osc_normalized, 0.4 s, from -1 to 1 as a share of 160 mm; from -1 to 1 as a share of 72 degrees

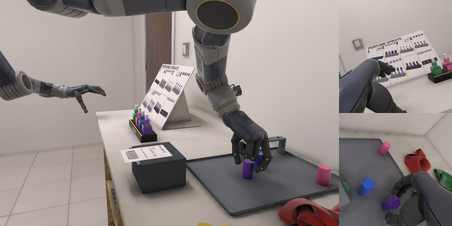R 325 -548 884, 0 0 -100, -30 -95 0, 39, tips 15 20 124, 23 74 125, 6 74 125, -10 40 66, -21 39 59. L 604 198 929, 16 -73 -66, -57 48 -66, 96, tips 15 12 123, 21 -106 124, 4 -106 125, -13 -107 122, -28 -104 102. Base. Camera -263 -584 1149, 89 39 -24, 41 -91 1

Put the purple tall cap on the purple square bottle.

[0.000, 0.000, 0.000, 0.000, 0.000, 0.000, 0.50, 0.000, 0.041, -0.001, 0.001, -0.050, 0.000, 0.000, -0.055, 0.000, 0.000, 0.000, -0.007, 0.000, 0.000, 0.000, 0.000, 0.000, 0.000, 0.000, 0.000, 0.000, -1.00, 0.000, 0.000, 0.000, 0.000, 0.000, 0.000, 0.000, 0.000, 0.000, 0.000, 0.000, 0.000, 0.000, 0.000, 0.000, 0.000, 0.000, 0.000]
